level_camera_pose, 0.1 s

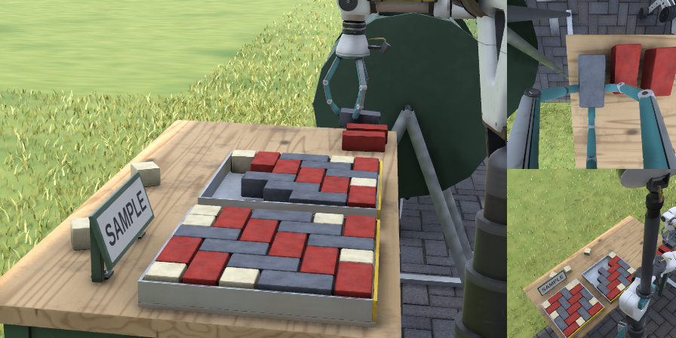R 257 460 2147, 0 100 0, -63 0 -78, 49, tips 0 -32 198, 28 17 199, -23 14 198. Base. Camera 518, 0 28 96, 100 -2 0
R564615787500600500437500422049t500500500i500500500m500500500 B500500500

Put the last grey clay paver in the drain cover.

R561607782500600500437500422034t500525494i469477488m524487492
